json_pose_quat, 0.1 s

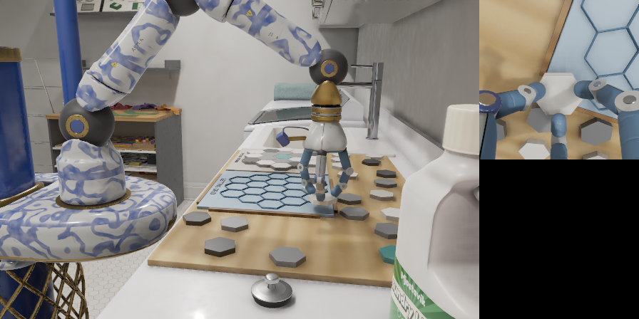R 562 30 63, 1 0 -100, 16 99 0, 36, tips 0 -25 146, 23 13 146, -24 13 146. Base. Camera 526 -784 328, -16 96 -24, 99 17 0
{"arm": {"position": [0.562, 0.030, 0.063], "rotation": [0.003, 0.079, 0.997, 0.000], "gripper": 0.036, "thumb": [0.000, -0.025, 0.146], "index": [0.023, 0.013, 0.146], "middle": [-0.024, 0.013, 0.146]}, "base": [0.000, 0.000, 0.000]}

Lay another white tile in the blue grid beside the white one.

{"arm": {"position": [0.553, 0.077, 0.063], "rotation": [0.003, 0.035, 0.999, 0.000], "gripper": 0.022, "thumb": [0.000, -0.012, 0.141], "index": [0.005, 0.003, 0.138], "middle": [-0.006, 0.003, 0.138]}, "base": [0.000, 0.000, 0.001]}
